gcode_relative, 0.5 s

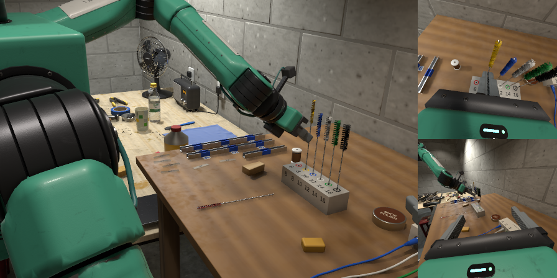R 555 -421 215, 56 83 -7, 83 -55 13, 110. L 697 -9 140, 77 -10 -63, -13 -99 0, 2. Camera 18 -623 488, 51 78 -38, 84 -54 1

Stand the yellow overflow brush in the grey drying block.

T2 G91 G1 X0.3 Y0.0 Z-22.5 A0.0 B0.0 C0.0 S0.0
